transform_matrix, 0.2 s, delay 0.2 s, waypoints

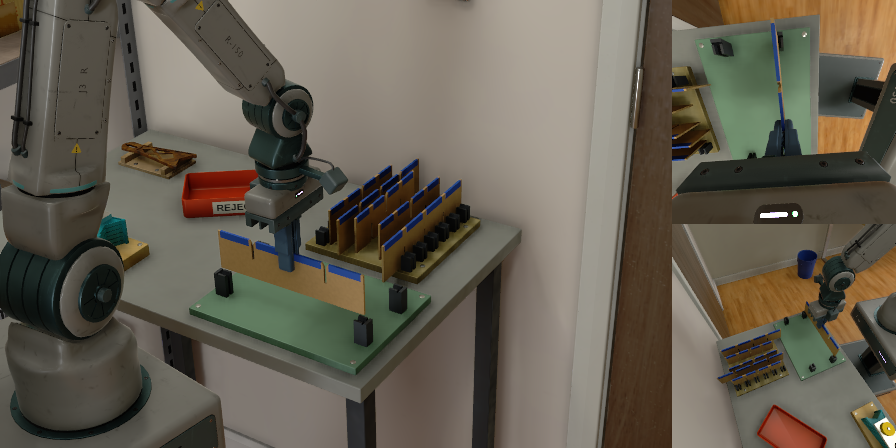R 390 -21 92, 0 -1 -100, -99 -16 0, 2. Base. Camera -489 -968 869, 62 61 -49, 68 -73 -4
matrix: 0.162 -0.987 0.000 0.390 -0.987 -0.162 -0.009 -0.021 0.009 0.001 -1.000 0.092; gripper: 0.002
base: 0.000 0.000 0.000

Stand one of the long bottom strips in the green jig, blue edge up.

matrix: 0.173 -0.985 0.008 0.389 -0.985 -0.173 -0.010 -0.021 0.011 -0.006 -1.000 0.059; gripper: 0.000
